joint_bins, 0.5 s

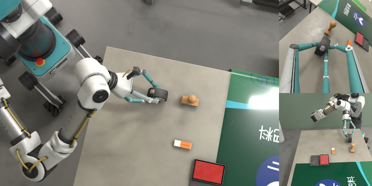R joints 99 14 -55 118 -131 96 -44, 625 165 59, 57 43 -70, 61 -79 1, 23, tips 0 -31 199, 7 8 196, -8 8 196. Torso joints 67. Camera 729 -24 1292, -12 13 -98, 69 72 1

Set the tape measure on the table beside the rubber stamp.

125 129 124 129 124 125 129 11 128 126 129 126 133 129 129 132 129 128
